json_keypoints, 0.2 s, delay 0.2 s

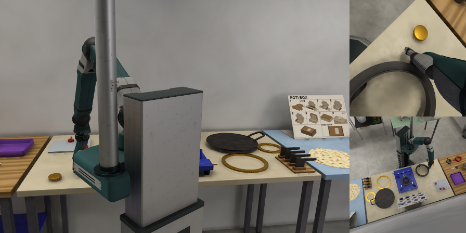R 465 -23 851, -35 -49 -80, 46 65 -60, 0, tips 64 96 79, 23 80 105, 5 84 111. Base. Camera -774 576 1464, 72 -65 -26, -67 -75 3
{"arm": {"points": [506.8, 35.9, 946.5, 460.1, -29.6, 856.9, 469.3, -16.6, 844.8], "thumb": [64.5, 95.8, 79.3], "index": [22.9, 80.4, 104.8], "middle": [4.7, 84.3, 110.8]}, "base": [0.0, 0.0, 0.000]}

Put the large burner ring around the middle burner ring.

{"arm": {"points": [494.2, 18.5, 947.1, 447.3, -46.6, 857.3, 456.6, -33.7, 845.2], "thumb": [64.7, 95.6, 79.5], "index": [23.1, 80.8, 104.5], "middle": [4.7, 84.4, 110.7]}}
